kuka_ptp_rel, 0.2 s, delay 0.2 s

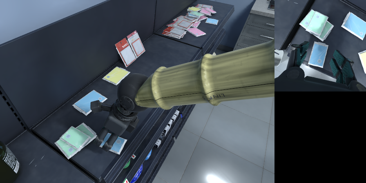R joints 128 -12 -33 89 -134 33 -9, 892 -426 56, 31 -21 -93, -57 -82 0, 77. Torso joints 786. Camera 888 -92 555, -17 -70 -69, -98 21 3

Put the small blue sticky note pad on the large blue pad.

PTP_REL {A1 -0.28, A2 0.05, A3 0.02, A4 -0.17, A5 0.09, A6 -0.12, A7 0.01}
